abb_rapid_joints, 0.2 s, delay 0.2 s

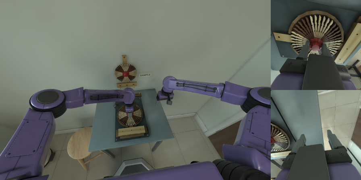R joints 108 56 58 106 -60 -85 71, 491 -263 893, 0 0 -100, 1 -100 0, 77. L joints 96 11 66 88 -61 -79 6, 472 -14 845, 0 0 -100, -100 1 0, 44. Torso joints 746. Base. Camera 129 -10 1461, 67 -9 -73, -13 -99 0
T_ROB_R: MoveAbsJ [108.4,55.9,58.2,105.9,-59.9,-84.9,70.5], vmax, fine, tool0;
T_ROB_R: g_MoveTo 76.7;
T_ROB_L: MoveAbsJ [96.1,11.4,65.7,88.5,-60.7,-79.2,6.1], vmax, fine, tool0;
T_ROB_L: g_MoveTo 44.3;
Set_torso [745.7];
Set_base [0.0,0.0,0.0];

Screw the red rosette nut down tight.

T_ROB_R: MoveAbsJ [108.3,55.9,58.2,105.9,-60.0,-84.8,70.5], vmax, fine, tool0;
T_ROB_L: MoveAbsJ [103.8,7.0,56.5,88.3,-53.9,-70.3,64.8], vmax, fine, tool0;
Set_base [-0.1,0.0,0.0];
